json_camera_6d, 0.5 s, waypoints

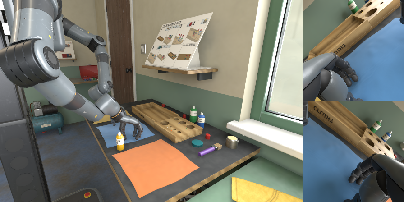R -105 174 811, 1 95 30, 87 -15 46, 39, tips 16 18 124, 26 69 125, 6 78 124, -14 68 121. L -193 128 966, 1 96 29, -88 15 -46, 36, tips 16 -17 124, 26 -70 125, 6 -70 125, -14 -68 121. Camera 417, -1 -96 -29
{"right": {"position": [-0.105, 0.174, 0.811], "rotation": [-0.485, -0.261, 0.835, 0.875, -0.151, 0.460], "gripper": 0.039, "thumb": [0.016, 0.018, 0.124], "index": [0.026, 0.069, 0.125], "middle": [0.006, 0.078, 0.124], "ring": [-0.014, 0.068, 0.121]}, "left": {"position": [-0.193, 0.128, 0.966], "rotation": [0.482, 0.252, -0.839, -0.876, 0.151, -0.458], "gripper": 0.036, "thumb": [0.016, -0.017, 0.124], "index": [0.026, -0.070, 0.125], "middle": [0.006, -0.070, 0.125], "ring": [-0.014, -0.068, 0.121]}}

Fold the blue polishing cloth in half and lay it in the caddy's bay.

{"right": {"position": [-0.105, 0.178, 0.812], "rotation": [-0.484, -0.253, 0.838, 0.875, -0.148, 0.461], "gripper": 0.019, "thumb": [0.017, 0.027, 0.124], "index": [0.025, 0.062, 0.125], "middle": [0.006, 0.079, 0.125], "ring": [-0.013, 0.056, 0.121]}, "left": {"position": [-0.191, 0.130, 0.968], "rotation": [0.483, 0.249, -0.839, -0.875, 0.152, -0.459], "gripper": 0.016, "thumb": [0.017, -0.020, 0.124], "index": [0.025, -0.062, 0.125], "middle": [0.006, -0.060, 0.125], "ring": [-0.014, -0.058, 0.121]}}
